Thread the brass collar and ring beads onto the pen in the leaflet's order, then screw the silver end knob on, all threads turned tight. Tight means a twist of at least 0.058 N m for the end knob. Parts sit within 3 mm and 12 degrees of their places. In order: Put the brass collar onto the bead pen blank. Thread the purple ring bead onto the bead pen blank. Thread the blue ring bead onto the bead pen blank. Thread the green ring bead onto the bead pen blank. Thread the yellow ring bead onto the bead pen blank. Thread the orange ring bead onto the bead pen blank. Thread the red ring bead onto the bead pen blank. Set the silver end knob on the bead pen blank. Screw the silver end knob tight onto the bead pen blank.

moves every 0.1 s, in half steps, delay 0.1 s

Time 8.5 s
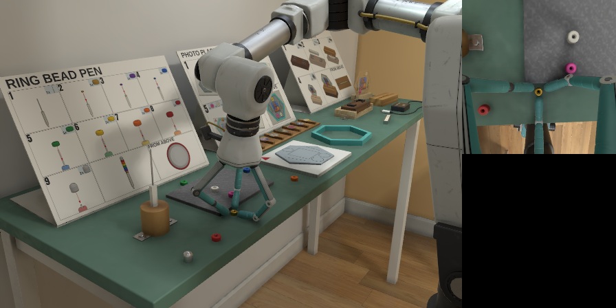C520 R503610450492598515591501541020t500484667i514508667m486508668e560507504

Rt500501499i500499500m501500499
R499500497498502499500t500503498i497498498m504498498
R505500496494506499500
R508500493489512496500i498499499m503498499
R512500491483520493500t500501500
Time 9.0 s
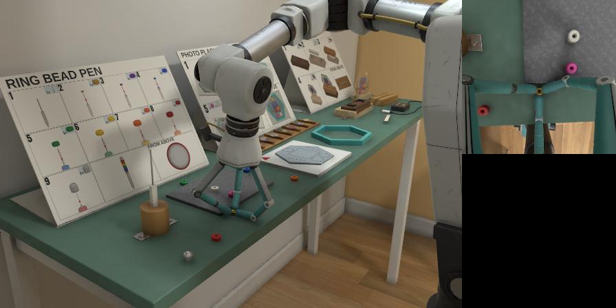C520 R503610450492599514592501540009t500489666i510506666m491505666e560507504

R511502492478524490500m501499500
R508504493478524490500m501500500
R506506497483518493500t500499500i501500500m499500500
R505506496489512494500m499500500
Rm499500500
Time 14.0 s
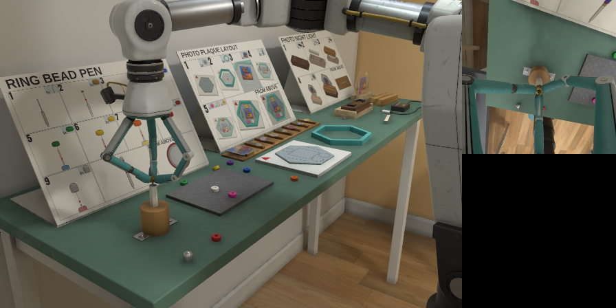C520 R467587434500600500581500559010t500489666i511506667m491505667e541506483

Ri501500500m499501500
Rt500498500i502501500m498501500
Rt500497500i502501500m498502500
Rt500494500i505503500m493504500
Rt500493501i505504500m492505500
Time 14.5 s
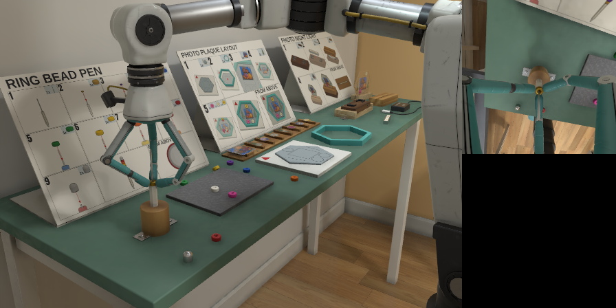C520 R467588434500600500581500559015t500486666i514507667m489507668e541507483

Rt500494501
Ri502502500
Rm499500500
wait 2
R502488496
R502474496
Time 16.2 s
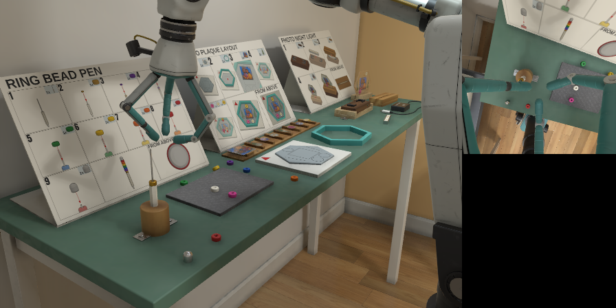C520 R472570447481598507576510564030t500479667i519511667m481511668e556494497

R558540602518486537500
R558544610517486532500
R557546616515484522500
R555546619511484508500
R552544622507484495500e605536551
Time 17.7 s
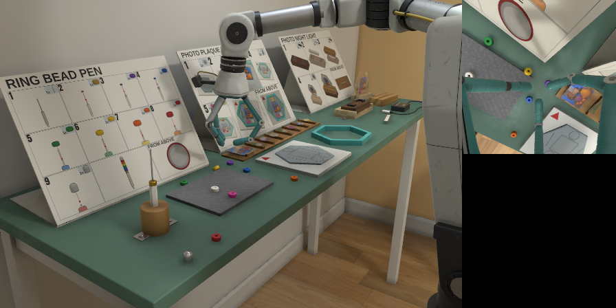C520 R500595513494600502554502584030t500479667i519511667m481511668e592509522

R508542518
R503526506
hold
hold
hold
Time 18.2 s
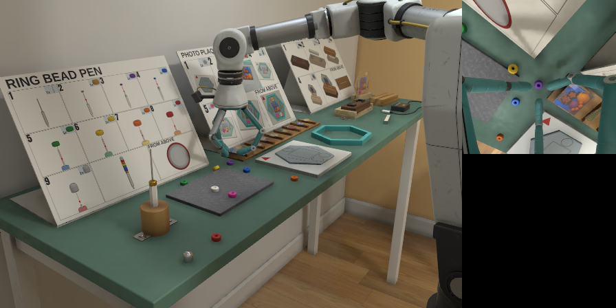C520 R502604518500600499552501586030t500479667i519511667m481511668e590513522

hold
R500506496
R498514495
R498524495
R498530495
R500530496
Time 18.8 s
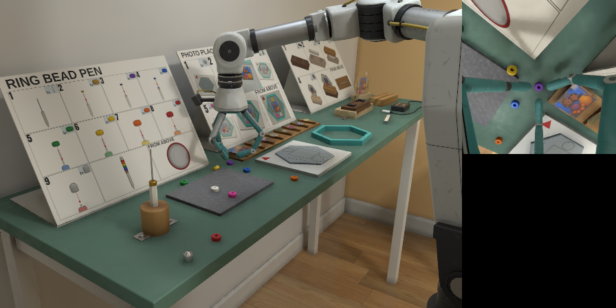C520 R502606518500600500552500586030t500479667i519511667m481511668e589514522

R500526496
R499516497
R499508497
Rt500499501
Rt500501501i498499500m502499500
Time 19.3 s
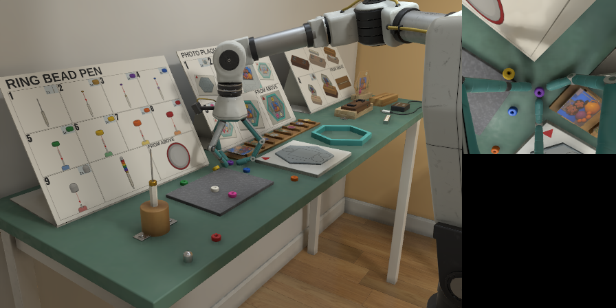C520 R502611518500600500552500586029t500479666i519511667m482511667e589517522

Rt500504501i496498500m504498500
hold
Rt500504501i496498500m504498500
Rt500504501i496498500m504498500
Rt500504501i496498500m504498500
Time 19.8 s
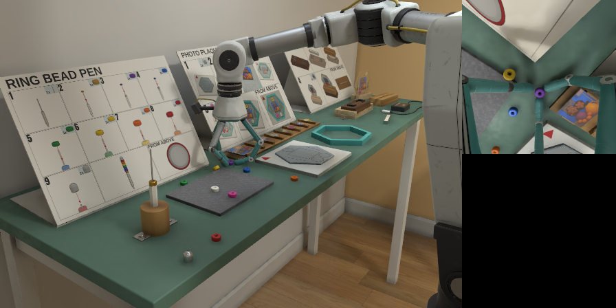C520 R501611517499600500552501586021t500484666i514509667m486509667e588517522

Rt500504501i496497500m504498500
Rt500500501i499499500m501499500
Rt500502499i497498498m503498498
hold
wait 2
R502492496
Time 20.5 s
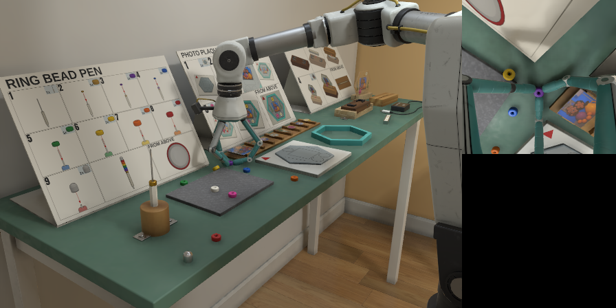C520 R501611518499600500552501586014t500487666i511507667m489507667e588517522

R500478491501502498500
R492458473501506498500
R480438448500510500500
R469422424500514500500
R462412406500518500500e460450478
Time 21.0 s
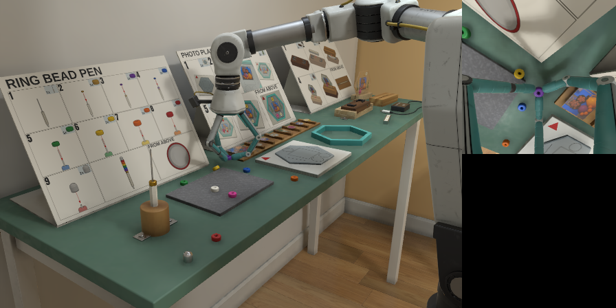C520 R500604513500600500555500584014t500487667i511507667m489507667e587514521

R457406396500520500500
R457404392501522498500
R455404391500522500500
R455406391500522500500
R454410388500522500500
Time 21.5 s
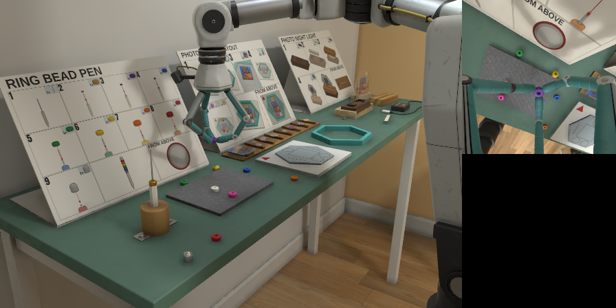C520 R490584491500600500567500574014t500487667i511507667m489507667e576502514

R454414384498522499500
R450422379498524499500
R450432375498524499500e432460437
R448442371500522500500
R447452368500522500500
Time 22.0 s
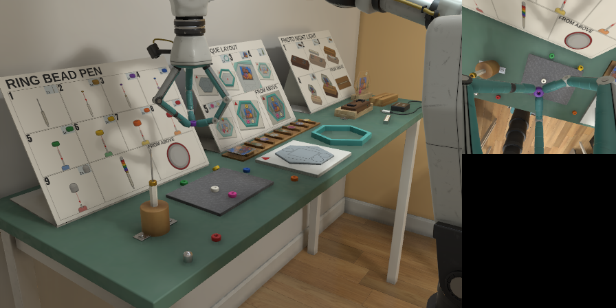C520 R482570470500600499577500563014t500487667i511507667m489507667e565495505

R444462365500520500500
R444474365500520500500
R448484374500518500500
R455490386501516503500
R467494414501512503500
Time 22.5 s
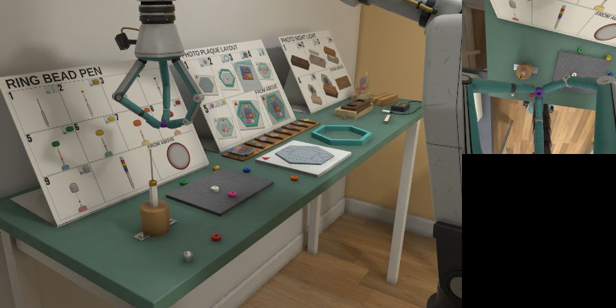C520 R470564441501600500586500551014t500487667i511507667m489507667e548490485

R478498440
R487498465499504502500
hold
hold
hold
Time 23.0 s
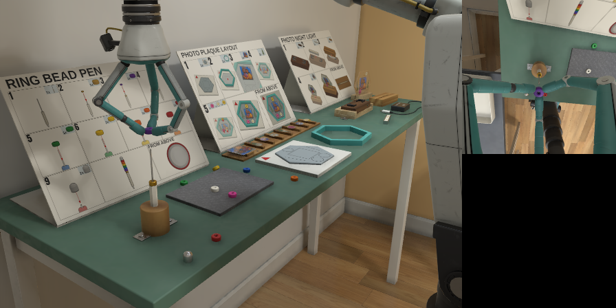C520 R467564434500600500588500548014t500487667i511507667m489507667e544490480

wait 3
R503500499
hold
R503500499501500498500
hold
Rt500502498m502498499
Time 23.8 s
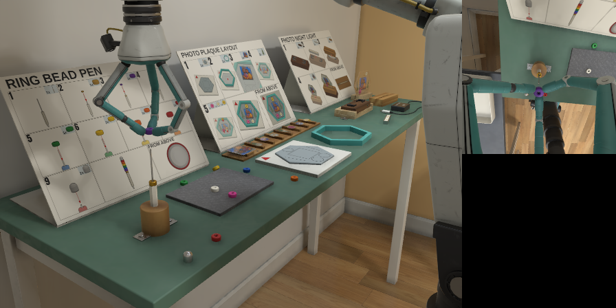C520 R467564434500600500588500548014t500487667i511507667m489507667e544490480

hold
hold
R499506497
R499516497
R499530497
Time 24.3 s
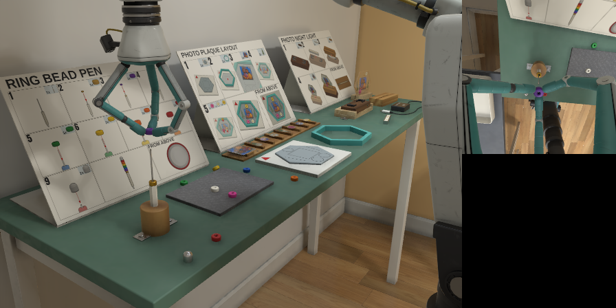C520 R467565434500600500588500548014t500487666i511507667m488507667e544490480

R499538497
R499536497
R501534498
R501538498
R501548498
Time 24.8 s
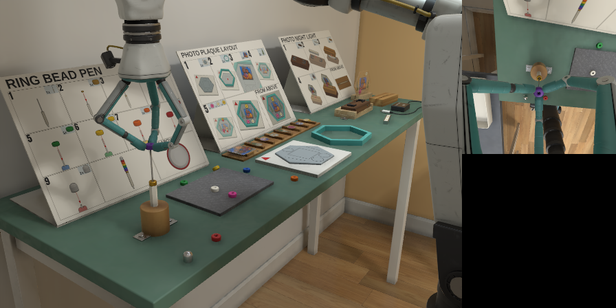C520 R467572434500600500588500548014t500487666i511507667m488507667e543493480

R501558498
R502566496e495528504
R500558496e493526501
R501544498t500501500i498499499
R499524497i499500500m501499500
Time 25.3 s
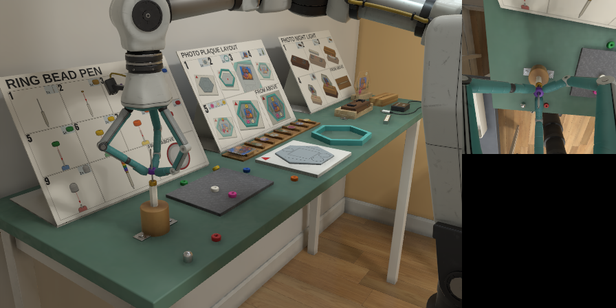C520 R467583434500600500588500548014t500487666i511507667m488507667e542498481

Rt500499500i501500500m499500500
Ri501501500m499501500
Rt500498500i502501500m498501500
Rt500497500i502501500m498502500
Rt500494500i506503500m495503500
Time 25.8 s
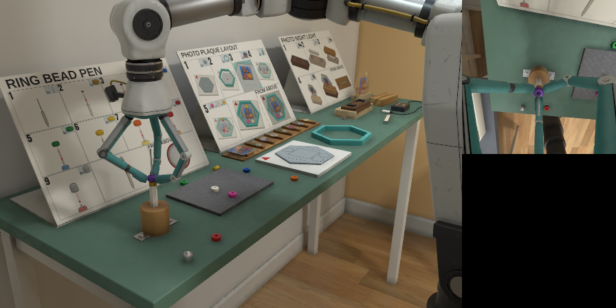C520 R467586434500600500588500548018t500485666i513508667m487507667e542500481

Rt500495501m495503500
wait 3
Rt500499500
hold
hold
R501488498
R501474498
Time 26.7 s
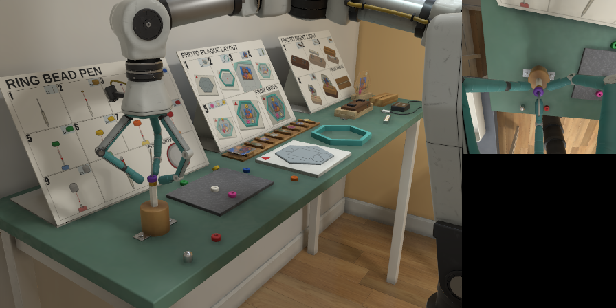C520 R467586434500600500588500548030t500478667i519511667m481511668e542500481

R501448498
R503426499t500502500i498499500m502499500
R508408507503502504500i498499499m502499499
R515406518504504509500t500503499i496498498m504498498
R532438538506510519500t500500501i499500500m501500500
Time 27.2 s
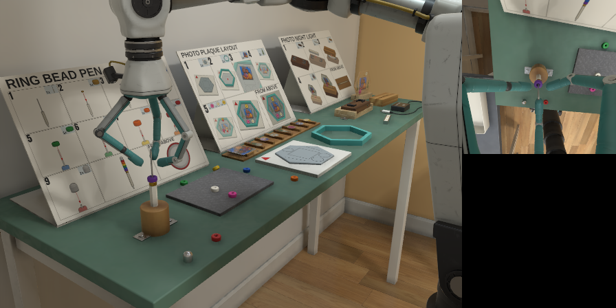C520 R467576434500600500588500548027t500480667i517510667m483510667e543495481

R544478554508512532500t500502499i497498499m503498499
R555510567510514540500t500501500i500500501m500500501
R560526569511516542500t500502499i498499500m502498500
R562530570508516543500t500500501i501501501m499501501e605472578
R564536574506516542500e608478573
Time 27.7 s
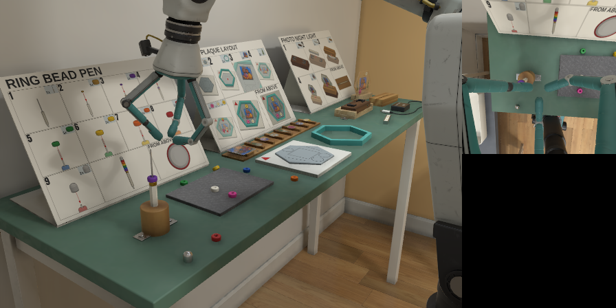C520 R474570446479598507590516541022t500482667i515509667m485509667e559486495

R569540586506518540500e611492572
R574544593503520536500e616508575
R575546600497520526500e617524573
R576548603492520514500e616534568
R571548607488520498500e606544560
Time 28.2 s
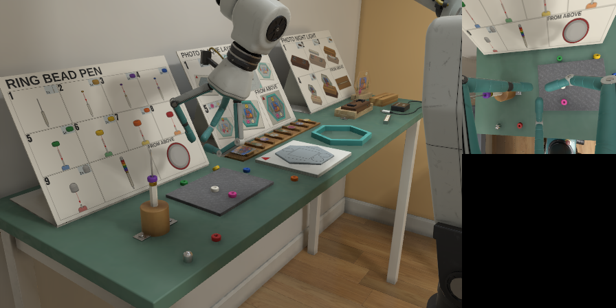C520 R486578465455588514587540530024t500482668i515509667m484509667e581484510

R567546607485522482500e589546549
R561540602481520472500e568542535
R554538593481520464500e546538525
R547532585483518461500e523534517
R544530579484516459500
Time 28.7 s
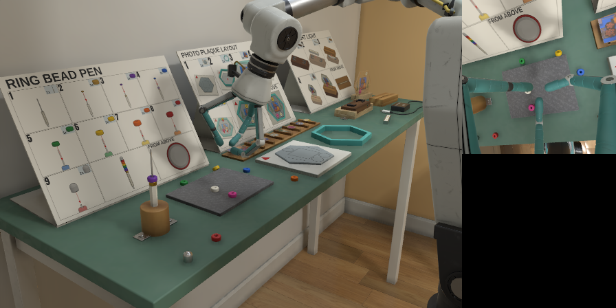C520 R500588486466594510594533514024t500482668i515509667m484509667e598492520

R539530574485516457500
R537534570485516457500
R532546558489514466500
R526554544492510477500
R518552526496506486500
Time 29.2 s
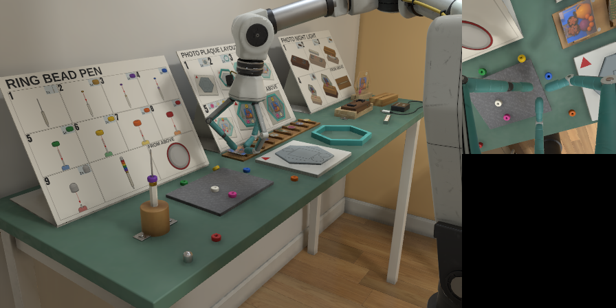C520 R509595501494600502600506500024t500482668i515509667m484509667e596499521

R510542515
R504526505
hold
hold
hold
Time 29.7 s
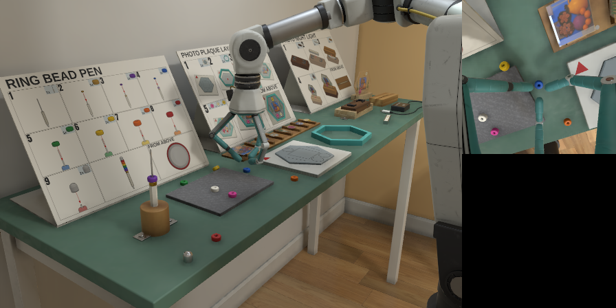C520 R512604505500600500600500498024t500482668i515509667m484509667e595503522

hold
hold
hold
R497496496
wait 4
R501506498
R501516498
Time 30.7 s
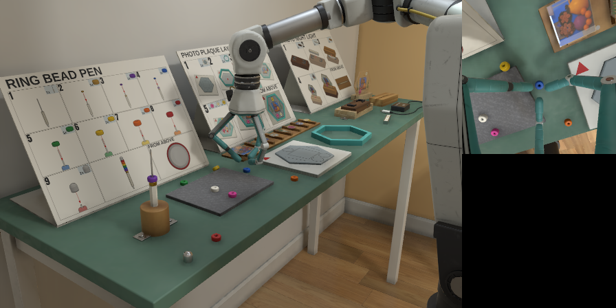C520 R512604505500600500600500498024t500482668i515509667m484509667e595503522

R503528499
R501532498
R501532498
R501526498
R501518498
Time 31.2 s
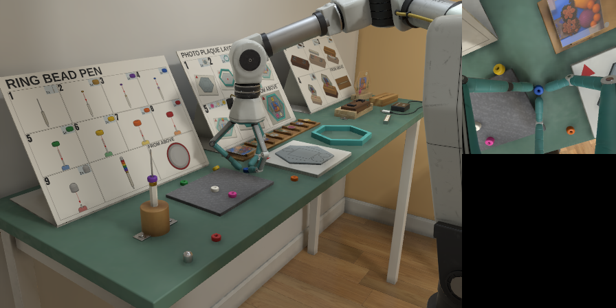C520 R512609505500600500600500498024t500482668i515509667m484509667e594506522

R499508497
hold
Rt500502501i498499500m502498500
Rt500504501i496497500m504497500
hold
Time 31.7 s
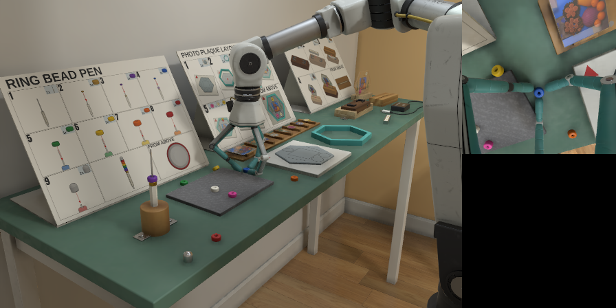C520 R512611505500600500600500498021t500483666i515509667m485509667e594507522

Rt500504501i496497500m504498500
Rt500499501i499500500m501500500
Rt500501499i497499498m503498498
Rt500501499i497498498
Rt500502499m504498498
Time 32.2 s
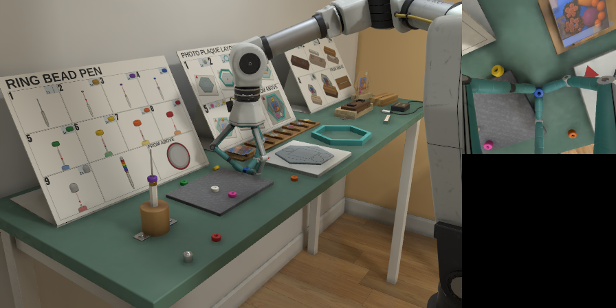C520 R512611505500600500600500498014t500486666i512507667m488507667e594507522

Rt500502500
hold
hold
R502492496
R499480493e501488498
R487460477e490474492
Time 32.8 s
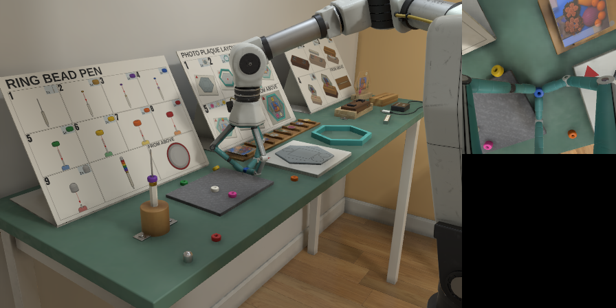C520 R512611505500600500600500498014t500487666i512506667m489507667e594507522

R475440459i497499499m503498499e477470487
R462424436e463460480
R451414423
R447408414
R444406410
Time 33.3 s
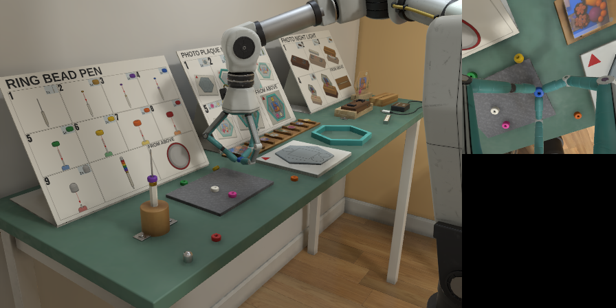C520 R507600497500600500600500498014t500487666i512506667m488506667e589500519

R444404407
R442406406
R440410401
R438414400
R436424396
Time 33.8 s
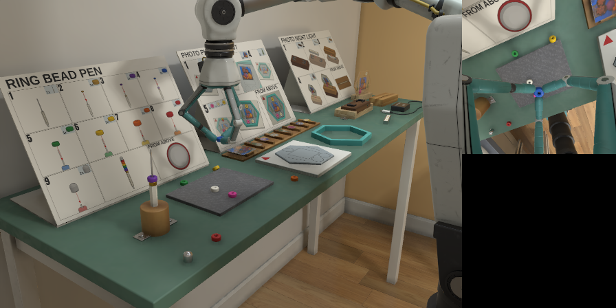C520 R495581479500600500600500498014t500487666i512506667m488506667e576491511

R433430393e425470434
R432442387e424470426
R429450384
R428462381
R428472381
